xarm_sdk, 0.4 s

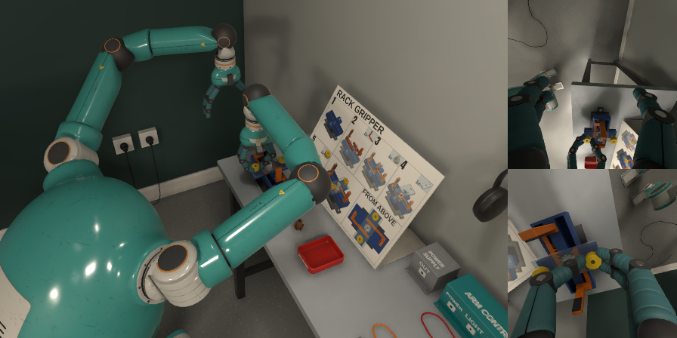R 522 -14 86, -1 0 -100, -83 56 1, 14, tips 0 -17 145, 12 13 146, -12 16 146. L 599 196 152, 0 0 -100, 95 -32 0, 123, tips 0 71 146, 12 -70 146, -12 -70 146. Base. Camera -137 -699 946, 51 53 -68, 72 -69 0
right.set_servo_cartesian([521.6, -14.2, 86.2, 179.5, 0.0, -124.2])
right.set_gripper_position(97)
right.move_thumb(0.0, -17.1, 144.6)
right.move_index(11.5, 13.1, 146.0)
right.move_middle(-11.5, 15.8, 146.4)
left.set_servo_cartesian([598.8, 195.7, 152.0, -180.0, 0.2, 71.2])
left.set_gripper_position(832)
left.move_thumb(0.0, 70.7, 146.0)
left.move_index(11.5, -70.0, 146.3)
left.move_middle(-11.5, -69.8, 146.3)
base.move(0.0, 0.0, 0.0)

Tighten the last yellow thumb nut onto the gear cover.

right.set_servo_cartesian([520.9, -15.8, 86.2, 179.7, -0.7, -175.3])
right.set_gripper_position(2)
right.move_thumb(0.0, -2.9, 139.0)
right.move_index(11.5, 2.1, 141.5)
right.move_middle(-11.5, 1.9, 141.4)
left.set_servo_cartesian([599.3, 195.7, 151.8, -180.0, 0.2, 71.2])
left.set_gripper_position(829)
left.move_thumb(0.0, 70.6, 146.0)
left.move_index(11.5, -70.2, 146.4)
left.move_middle(-11.5, -69.7, 146.3)
base.move(0.1, 0.1, 0.0)
